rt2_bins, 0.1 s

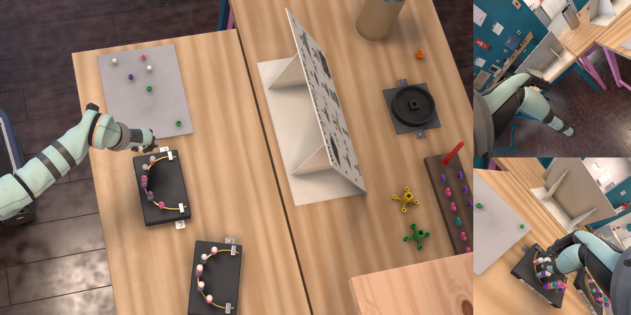R 532 -435 125, 0 1 -100, 99 -13 0, 7, tips 13 29 105, 20 48 106, 6 49 105. L 513 225 315, 0 0 -100, -100 0 0, 81, tips 13 10 103, 18 -89 104, 3 -90 105. Base. Camera 340 -1145 1874, 21 32 -92, 93 -34 9

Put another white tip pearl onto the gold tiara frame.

0 125 115 130 127 128 128 255 128 128 128 128 128 128 128 128 128 128 128 128 128 128 128 0 128 128 128 128 128 128 128 128 128 128 128 128
